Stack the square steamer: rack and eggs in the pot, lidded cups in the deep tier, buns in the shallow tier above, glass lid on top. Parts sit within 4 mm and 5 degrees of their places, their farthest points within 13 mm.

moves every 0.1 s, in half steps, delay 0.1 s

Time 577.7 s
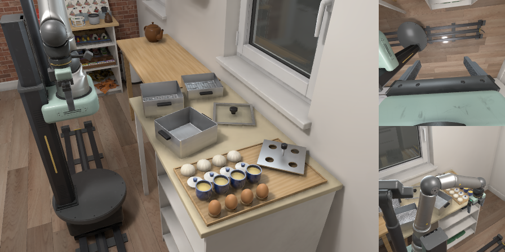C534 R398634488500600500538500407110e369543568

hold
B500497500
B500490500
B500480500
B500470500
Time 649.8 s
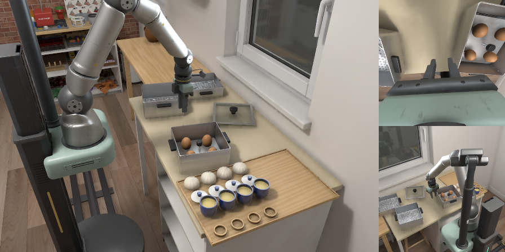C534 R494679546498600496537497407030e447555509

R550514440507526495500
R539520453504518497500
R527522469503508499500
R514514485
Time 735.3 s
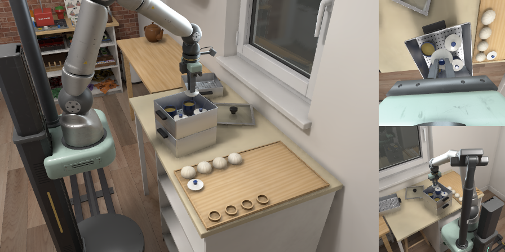C534 R499653549500600500537500407015e435548505

R487530552
R493534528
R497524510
hold
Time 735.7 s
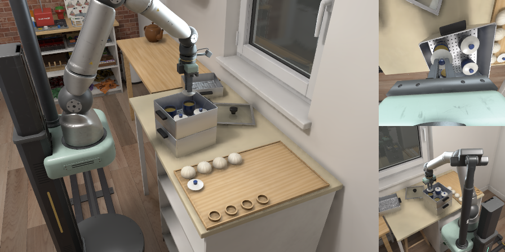C534 R497660556500600500538500407015e440550508

hold
hold
R500518500
R500538500
R502546501
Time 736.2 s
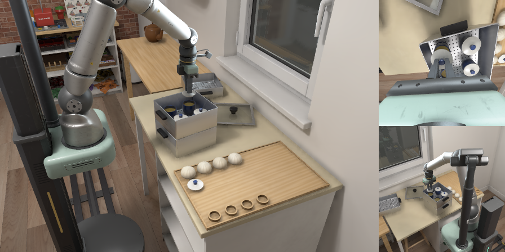C534 R497663556500600500537500407015e442552509

R500544500
R500534500
R500524500
hold
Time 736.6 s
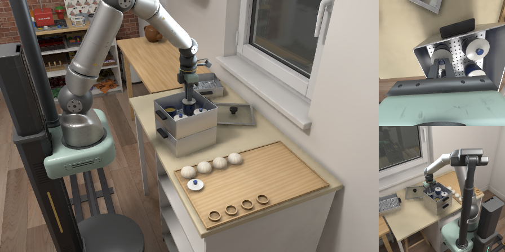C534 R497671557500600500537500407015e446554511

R500502500
hold
hold
R500500500500500500518
hold
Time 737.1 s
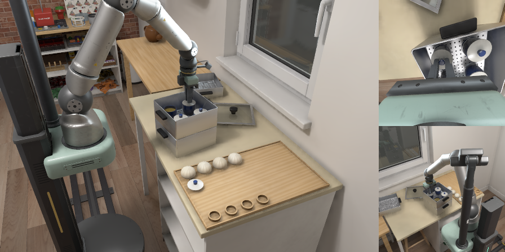C534 R497672557500600500537500407017e446554511

hold
hold
R501486498
R500462496
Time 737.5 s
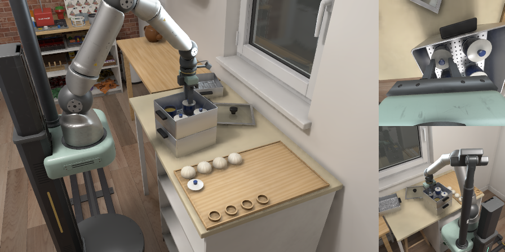C534 R497671556500600500537500407033e446554511

R502446479
R504446448
R506456420
R506474407
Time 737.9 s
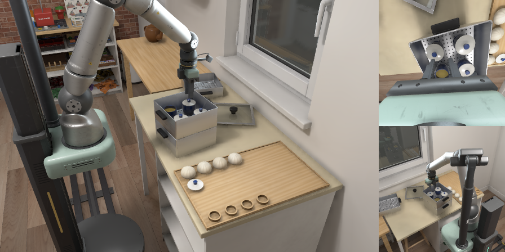C534 R498660546500600500537500407033e437549505

R506490403
R505500400
R506504398
R508506399
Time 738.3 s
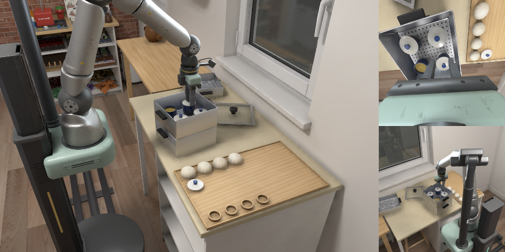C534 R500659524500600500537500407033e432546498

R507504401
R505504400
R505508400
R507514401
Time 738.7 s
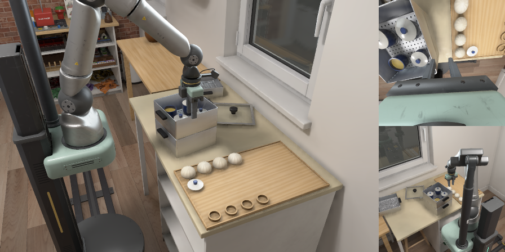C534 R501660501500600501537501407033e431546492

R506522403
R508528403
R507540410e527516460
R505554418e536522455
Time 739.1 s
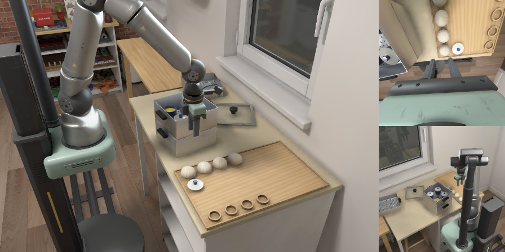C534 R503667480500600500538501407033e435548485

R504566428
R504576439498498499500
R503584454
R501584471
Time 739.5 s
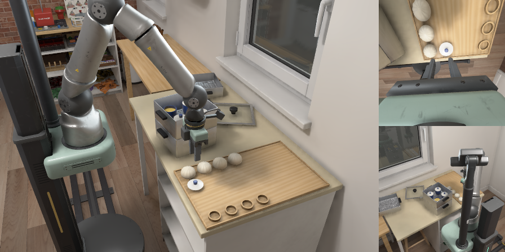C534 R504681467500600500538500408033e443553478

R503574486
R501558494
R499538497
hold
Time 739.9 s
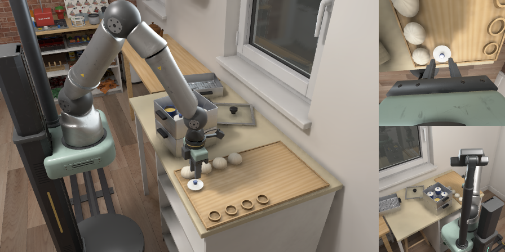C534 R504697464500600500538500408033e455562472

R500502500
hold
hold
R500520500
R500538500
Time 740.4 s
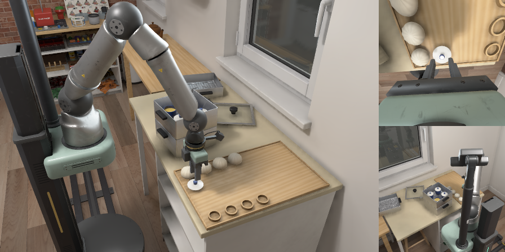C534 R504698464500600500538500408033e456563472

R503542499500502500500
R500532500
R500518500
R500506500
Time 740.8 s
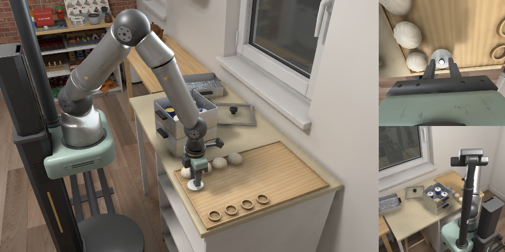C534 R504706464500600500537500407033e461568471

hold
hold
R500500500500500500478
hold
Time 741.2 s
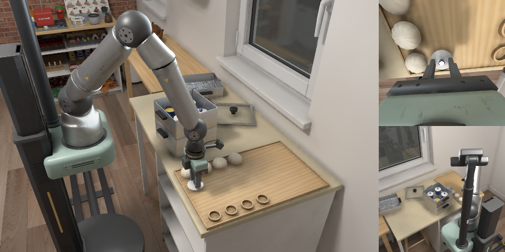C534 R504706464500600500538500407031e461568471

hold
hold
R500496500
R500476500500500500495
R499450502
